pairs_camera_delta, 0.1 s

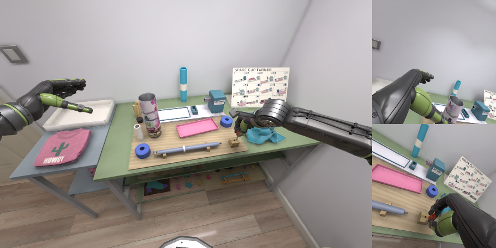R 233 39 596, -5 73 68, 9 -68 73, 8, tips 16 37 123, 24 59 125, 6 60 125, -10 42 56, -22 41 51. L -315 -88 421, 71 -8 70, 46 81 -37, 96, tips 15 12 123, 21 -106 124, 4 -106 125, -13 -107 122, -28 -104 102. Base. Head 4 42. Camera 1308, 0 -74 -67

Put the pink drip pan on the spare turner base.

R: position x=+0 y=-15 z=-14 grip=-8 thumb thumb_x=+0 thumb_y=+14 thumb_z=-5 index index_x=-2 index_y=-7 index_z=-3 middle middle_x=+0 middle_y=-9 middle_z=-4 ring ring_x=+0 ring_y=+1 ring_z=-1 little little_x=+0 little_y=+0 little_z=+0 | L: position x=-1 y=-15 z=-13 rotation rx=+0.0 ry=+0.0 rz=+0.0
